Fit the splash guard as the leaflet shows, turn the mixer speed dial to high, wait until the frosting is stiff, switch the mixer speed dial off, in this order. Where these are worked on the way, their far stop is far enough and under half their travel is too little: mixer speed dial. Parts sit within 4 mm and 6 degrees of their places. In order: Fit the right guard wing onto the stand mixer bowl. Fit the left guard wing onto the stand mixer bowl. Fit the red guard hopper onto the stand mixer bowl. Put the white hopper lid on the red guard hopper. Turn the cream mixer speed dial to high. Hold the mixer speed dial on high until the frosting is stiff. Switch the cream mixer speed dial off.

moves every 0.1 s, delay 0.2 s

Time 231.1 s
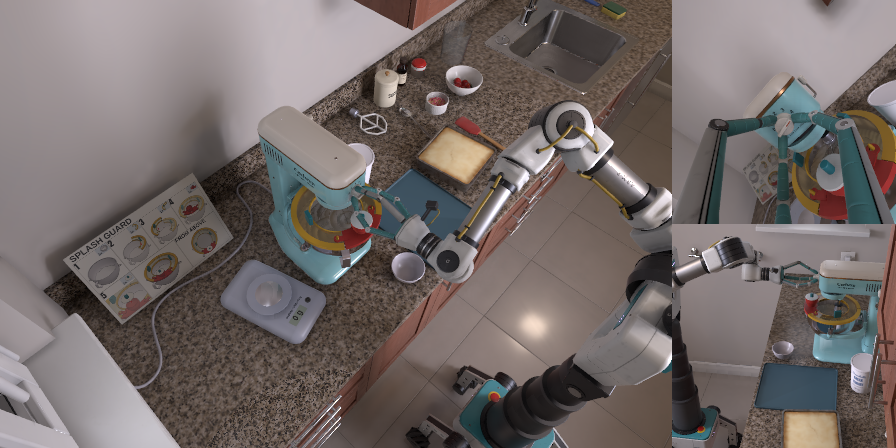C556 R512733427429499570515598516024t500482699i518507699m484507699e613675423

Rt501522492
Rt501522492
Rt501522492
Rt501522492
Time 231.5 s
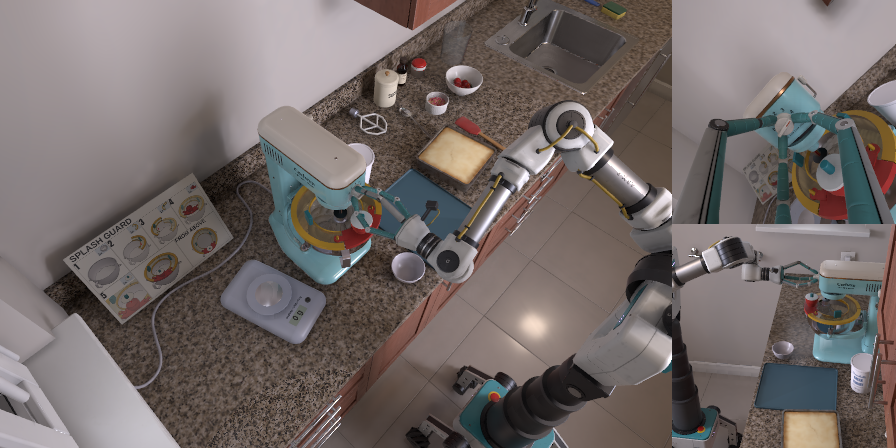C556 R512733427429499570515598516024t500482699i518507699m484507699e613675423

Rt501522492
Rt501522492
Rt501522492
Rt501522492
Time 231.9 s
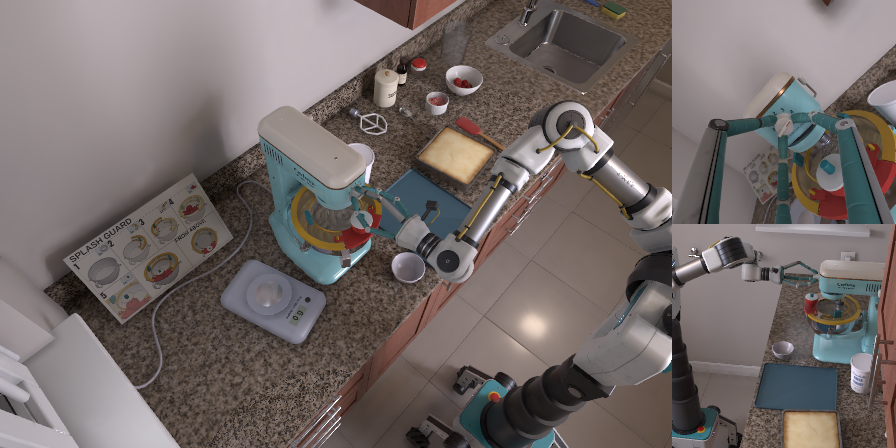C556 R512733427429499570515598516024t500482699i518507699m484507699e613675423

Rt501522492
Rt501522492
Rt501522492
Rt501522492
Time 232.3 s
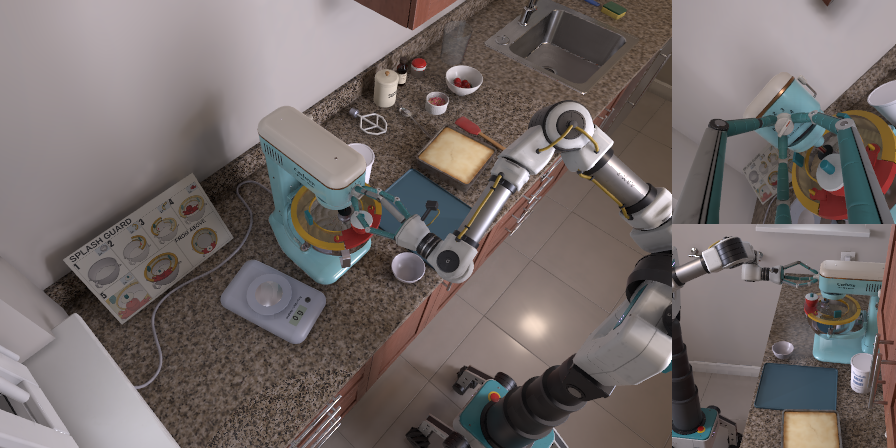C556 R512733427429499570515598516024t500482699i518507699m484507699e613675423

Rt501522492
Rt501522492
Rt501522492
Rt501522492
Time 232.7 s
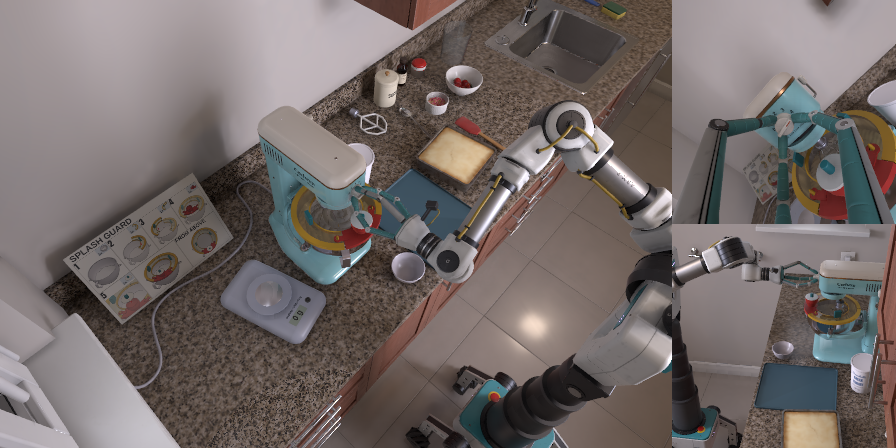C556 R512733427429499570515598516024t500482699i518507699m484507699e613675423

Rt501522492
Rt501522492
Rt501522492
Rt501522492
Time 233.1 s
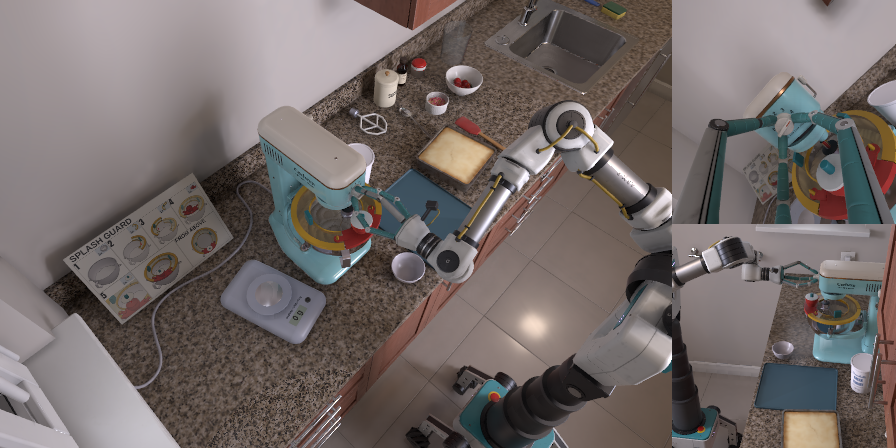C556 R512733427429499570515598516024t500482699i518507699m484507699e613675423

Rt501522492
Rt501522492
Rt501522492
Rt501522492
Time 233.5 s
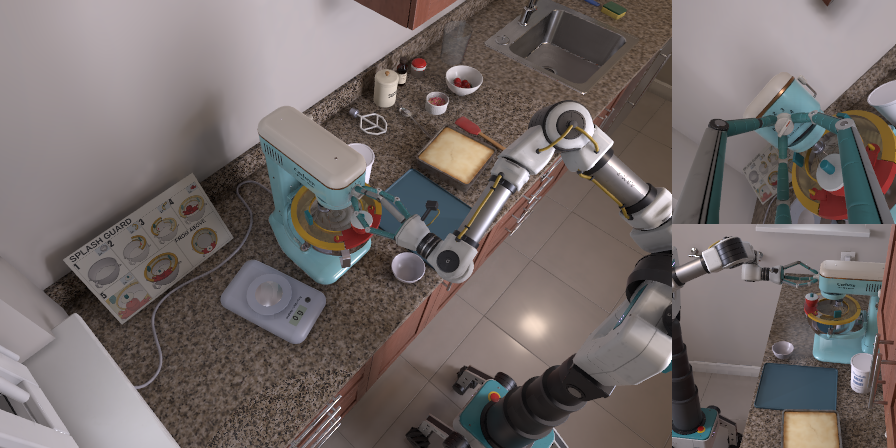C556 R512733427429499570515598516024t500482699i518507699m484507699e613675423

Rt501522492
Rt501522492
Rt501522492
Rt501522492
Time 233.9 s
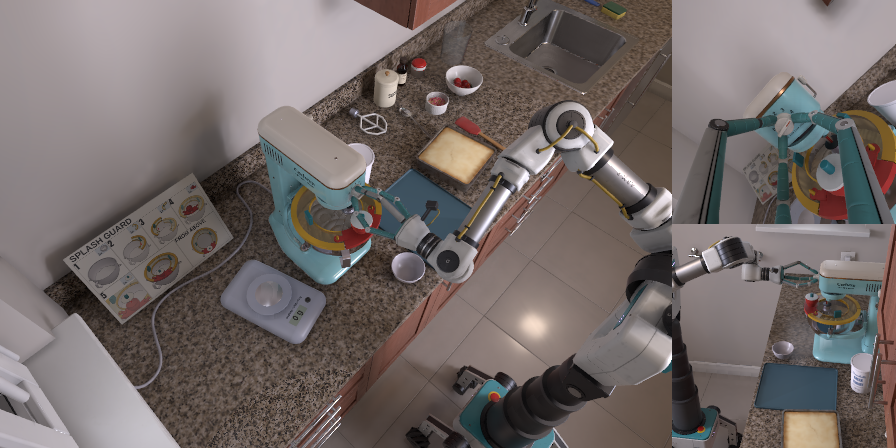C556 R512733427429499570515598516024t500482699i518507699m484507699e613675423

Rt501522492
Rt501522492
Rt501522492
Rt501522492
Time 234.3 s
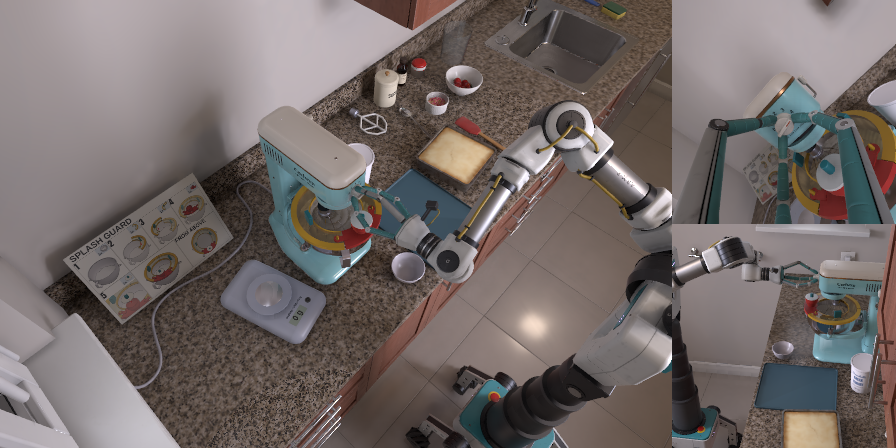C556 R512733427429499570515598516024t500482699i518507699m484507699e613675423

Rt501522492
Rt501522492
Rt501522492
Rt501522492
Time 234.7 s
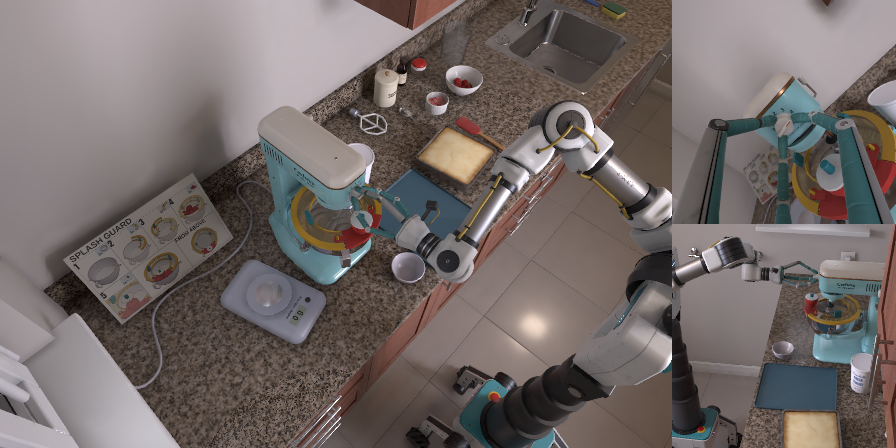C556 R512733427429499570515598516024t500482699i518507699m484507699e613675423

Rt501522492
Rt501522492
Rt501522492
Rt501522492
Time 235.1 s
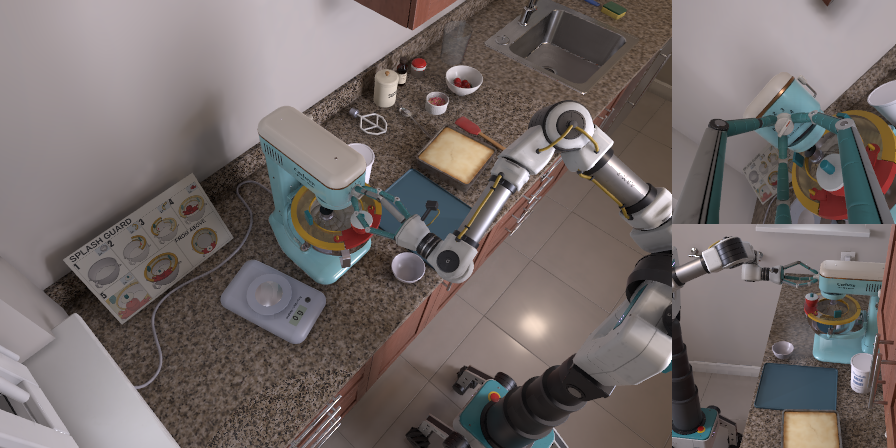C556 R512733427429499570515598516024t500482699i518507699m484507699e613675423

Rt501522492
Rt501522492
Rt501522492
Rt501522492
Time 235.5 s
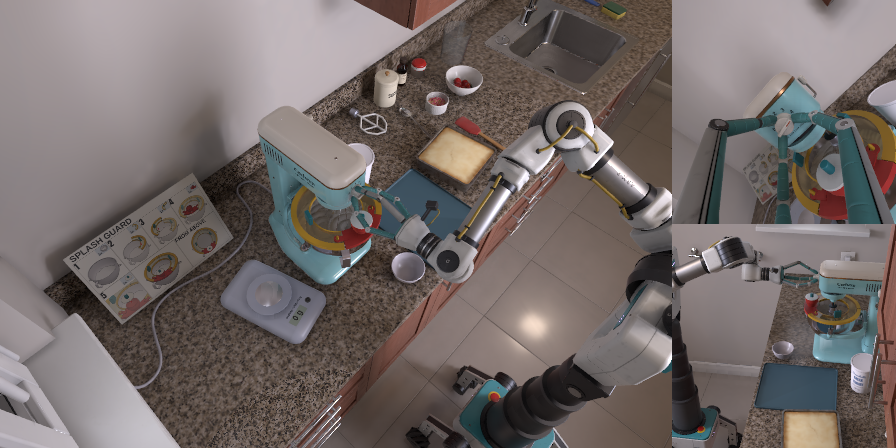C556 R512733427429499570515598516024t500482699i518507699m484507699e613675423

Rt501522492
Rt501522492
Rt501522492
Rt501522492
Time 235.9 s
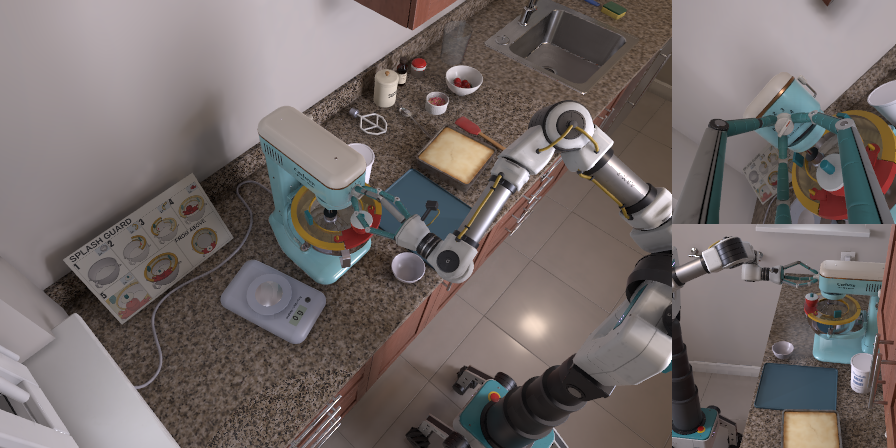C556 R512733427429499570515598516024t500482699i518507699m484507699e613675423

Rt501522492
Rt501522492
Rt501522492
Rt501522492
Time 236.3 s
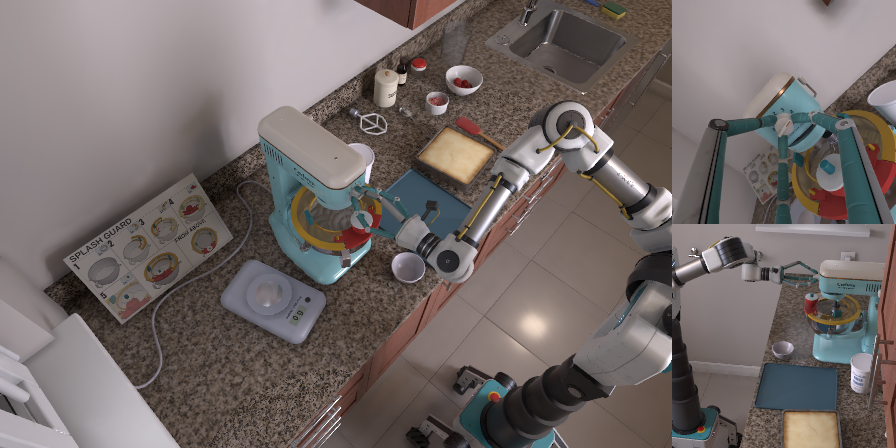C556 R512733427429499570515598516024t500482699i518507699m484507699e613675423

Rt501522492
Rt501522492
Rt501522492
Rt501522492
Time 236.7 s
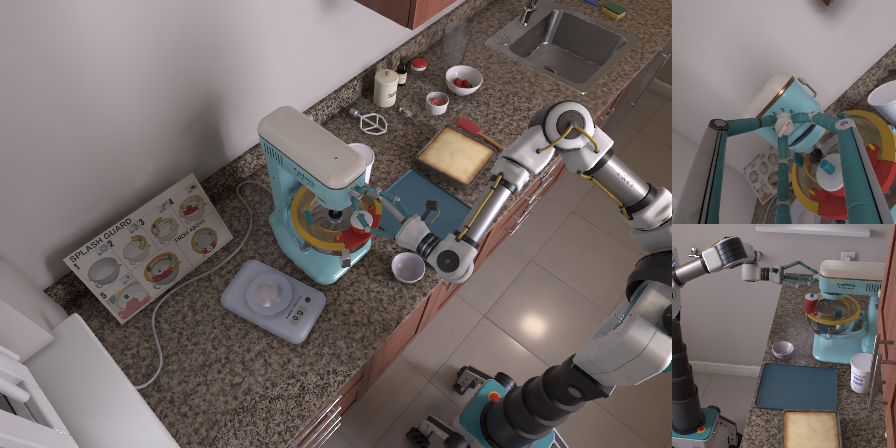C556 R512733427429499570515598516024t500482699i518507699m484507699e613675423

Rt501522492
Rt501522492
Rt501522492
Rt501522492
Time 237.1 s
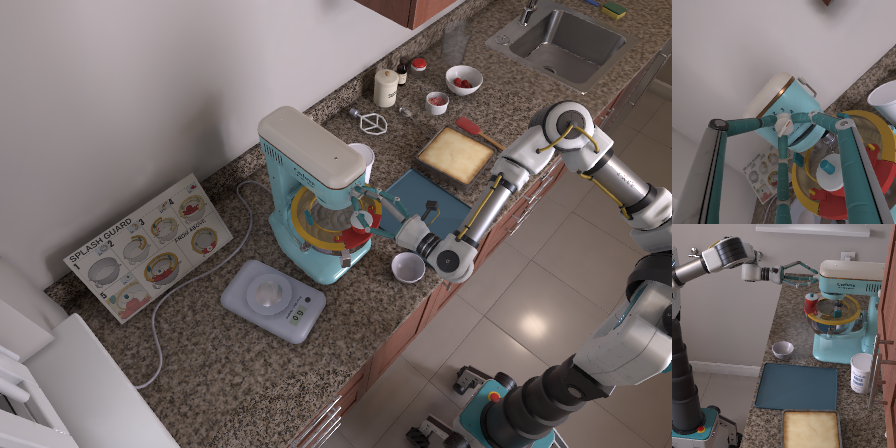C556 R512733427429499570515598516024t500482699i518507699m484507699e613675423

Rt501522492
Rt501522492
Rt501522492
Rt501522492
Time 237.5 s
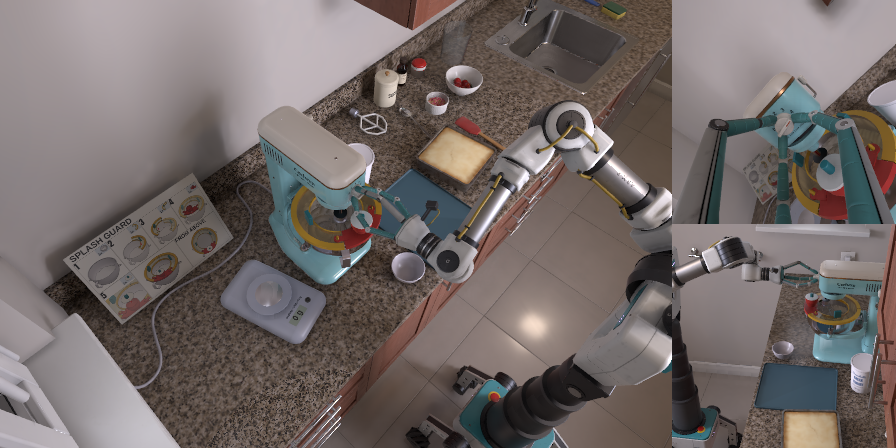C556 R512733427429499570515598516024t500482699i518507699m484507699e613675423

Rt501522492
Rt501522492
Rt501522492
Rt501522492
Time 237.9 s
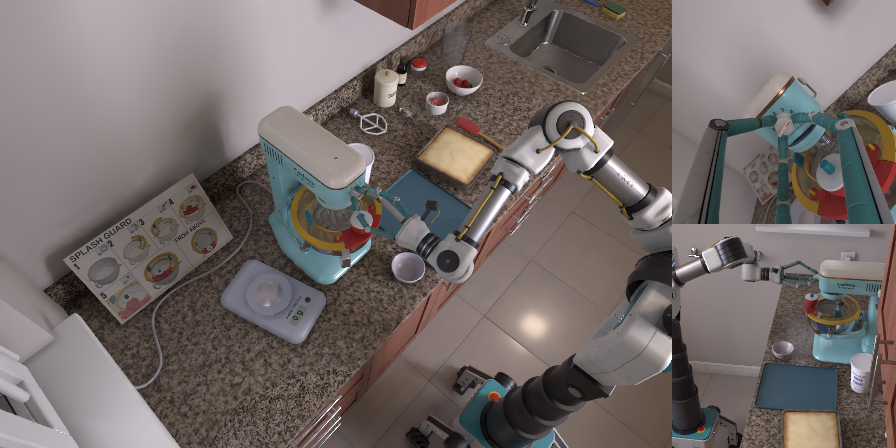C556 R512733427429499570515598516024t500482699i518507699m484507699e613675423

Rt501522492
R501500499506500494500t501522492
R501500499520500480500t501522492e496483480
R501500498535500466500t501523492m513489495
